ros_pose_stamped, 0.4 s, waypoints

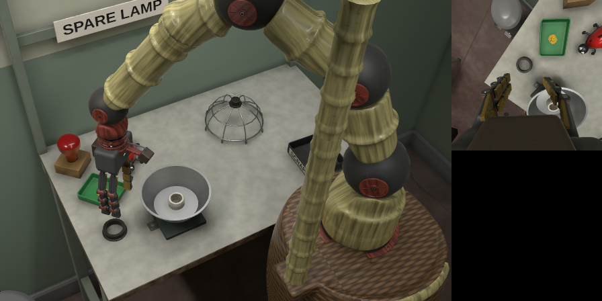R 366 438 130, -6 4 -100, 71 -70 -7, 77. Camera -504 625 1241, 60 -32 -74, -43 -90 4
pose: {position: {x: 0.3663, y: 0.4382, z: 0.1299}, orientation: {x: -0.921, y: -0.388, z: 0.021, w: 0.029}}
gripper: {position: 0.0772}

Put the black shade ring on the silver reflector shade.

pose: {position: {x: 0.3639, y: 0.4531, z: 0.0802}, orientation: {x: -0.914, y: -0.405, z: 0.002, w: -0.002}}
